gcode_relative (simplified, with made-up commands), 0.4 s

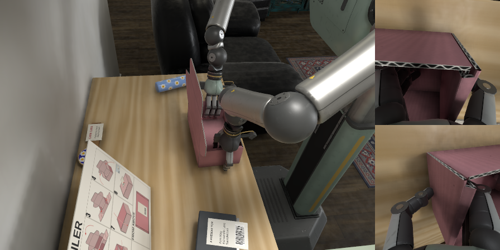R 407 -126 33, 11 37 -92, -10 93 36, 17, tips 0 -15 143, 23 22 146, 0 19 146, -23 18 147. L 391 107 20, 5 -3 -100, -2 100 -3, 66, tips 0 42 145, 23 -41 146, 0 -41 147, -23 -41 146. Base. Camera 618 734 852, -10 -69 -72, -99 11 3

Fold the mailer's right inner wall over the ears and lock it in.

T1 G91 G1 X0.8 Y-3.9 Z-0.3 A0.0 B0.0 C0.0 S0.0
T1 M100 (thumb) 0.0 10.4 -4.2
T1 M100 (index) 0.0 -6.7 -1.2
T1 M100 (middle) 0.0 -6.8 -1.7
T1 M100 (ring) 0.0 -6.8 -1.9
T2 G91 G1 X0.0 Y0.0 Z0.0 A0.0 B0.0 C0.0 S66.3
